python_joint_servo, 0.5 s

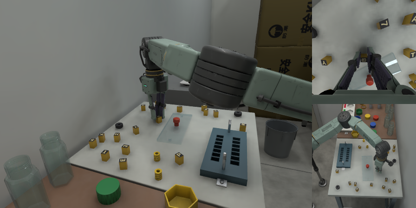R joints -54 108 88 89 72 93 -24, 766 79 32, 0 0 -100, -19 -98 0, 18. Torso joints 476. Base. Camera 319 585 332, 62 -70 -36, -76 -65 -5
arm.servo_j([-0.951, 1.892, 1.529, 1.548, 1.251, 1.618, -0.416])
arm.gripper.move(0.018)
torso.move(0.476)
base.move(0.000, 0.000, 0.000)

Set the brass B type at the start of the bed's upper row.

arm.servo_j([-1.186, 1.941, 1.345, 1.765, 1.160, 1.708, -0.149])
arm.gripper.move(0.013)
